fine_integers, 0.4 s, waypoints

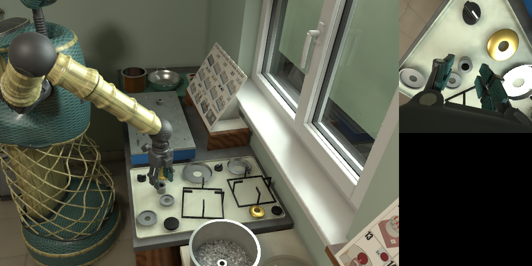R 653 -273 70, 0 1 -100, 55 83 1, 56. Base. Camera 983 -1243 1006, -16 81 -57, 97 23 5
65327,-27294,6994,9097,30051,113,5557,0,0,0

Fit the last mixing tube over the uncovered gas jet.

65270,-27385,4177,9095,30047,117,5558,0,0,1
